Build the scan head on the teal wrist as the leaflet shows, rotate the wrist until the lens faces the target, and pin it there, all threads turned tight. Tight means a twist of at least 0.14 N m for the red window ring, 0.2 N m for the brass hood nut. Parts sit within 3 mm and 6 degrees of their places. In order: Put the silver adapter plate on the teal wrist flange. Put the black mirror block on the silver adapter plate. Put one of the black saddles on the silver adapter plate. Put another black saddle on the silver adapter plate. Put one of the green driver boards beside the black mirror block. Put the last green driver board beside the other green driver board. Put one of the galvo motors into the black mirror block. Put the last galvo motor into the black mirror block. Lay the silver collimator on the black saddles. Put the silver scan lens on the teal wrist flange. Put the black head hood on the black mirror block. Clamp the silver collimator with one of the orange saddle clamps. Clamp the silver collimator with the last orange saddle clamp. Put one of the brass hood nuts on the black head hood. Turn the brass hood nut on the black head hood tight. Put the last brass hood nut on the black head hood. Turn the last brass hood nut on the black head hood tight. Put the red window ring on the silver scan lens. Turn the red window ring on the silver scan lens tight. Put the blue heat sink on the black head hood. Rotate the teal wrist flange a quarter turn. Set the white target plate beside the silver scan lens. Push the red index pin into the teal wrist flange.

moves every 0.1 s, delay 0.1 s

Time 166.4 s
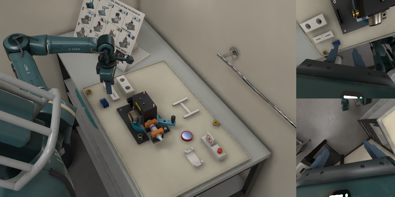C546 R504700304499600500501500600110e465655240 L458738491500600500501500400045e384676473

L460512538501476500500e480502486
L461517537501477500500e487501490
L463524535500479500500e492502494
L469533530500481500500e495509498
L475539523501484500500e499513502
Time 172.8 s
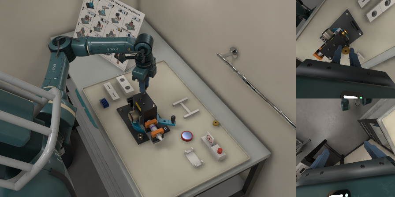C546 R504700304500600500501500600110e465655240 L497732482500600500542500591024e423688487

L500504500
L499504500
L499505500
L500505500
L500504500
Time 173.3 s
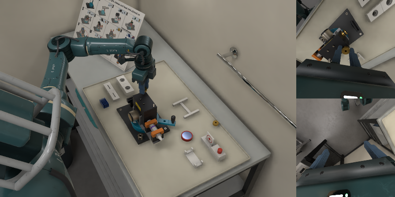C546 R504700304500600500501500600110e465655240 L497734482501600500542499591024e422687487

L500504500
L500505500
L500505500
L500505500
L500500500
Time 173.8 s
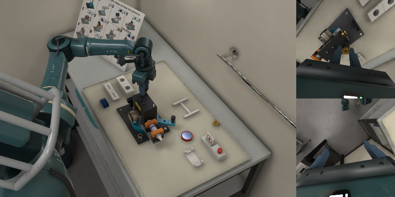C546 R504700304500600500501500600110e465655240 L497736482501600501542499591024e422687487

hold
hold
hold
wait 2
L500501500500523500500
L500501500500546501500
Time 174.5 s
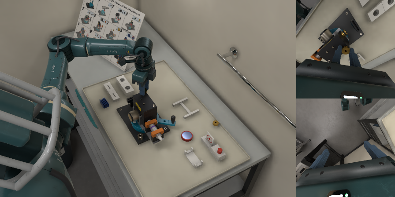C546 R504700304500600500501500600110e465655240 L497736482501600501546499589024e422687487

L500501500500554501500
L500501500499554500500
L500501500499554500500
L500501500500555500500
L500501500500555500500
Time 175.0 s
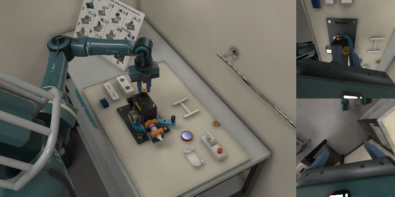C546 R504700304500600500501500600110e465655240 L497736482501600500600499508024e422687487

L500501500500555501500
L500501500500555500500
L500501500500554500500
L500501500500554500500e501504501
L500501500500555500500
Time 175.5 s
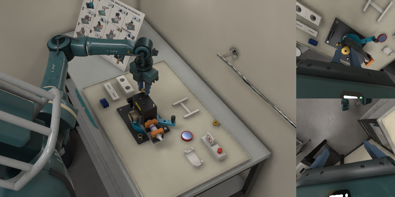C546 R504700304500600500501500600110e465655240 L497736482501600500558500418024e422687487

L500501500500555500500
L500501500500555500500
L500501500500555500500
L500501500500555500500
L500501500500554500500
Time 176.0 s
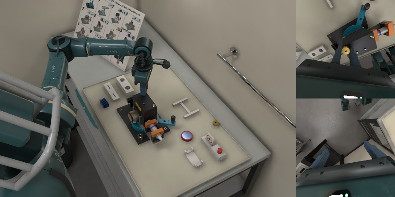C546 R504700304500600500501500600110e465655240 L497736482501600500459500409024e422687487

L500501500500554500500
L500501500500554500500
L500501500500555500500
L500501500500555500500
L500501500500555500500e501504501
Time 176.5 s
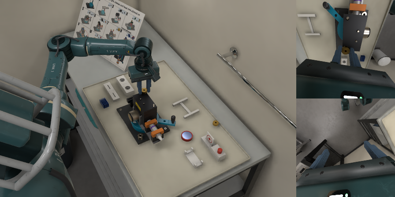C546 R504700304500600500501500600110e465655240 L497736482501600500401501489024e422686487

L500501500500554500500
L500501500500554500500
L500501500500555500500
L500501500500555501500
L500501500500554500500
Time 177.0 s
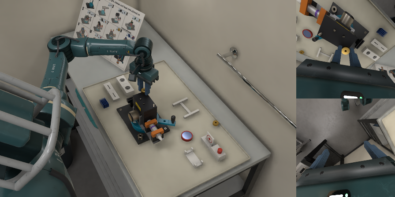C546 R504700304500600500501500600110e465655240 L497736482501600500440501580024e422687487

L500501500500550500500
L500501500500532500500
L500501500500512500500
hold
hold
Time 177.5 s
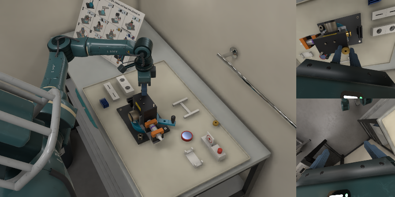C546 R504700304500600500501500600110e465655240 L497736482501600500495500600024e422687487

L500501500500476500510
L500501500500452500500
L500501500500444500500
L500500500500444500500
L500500500500444500500
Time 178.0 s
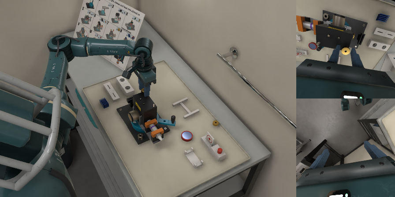C546 R504700304500600500501500600110e465655240 L497736482501600500434500575034e422687487

L500500500500445500500e500503501
L500500500500445500500
L501499500500444500500
L500500500500444500500
L500500500500445500500
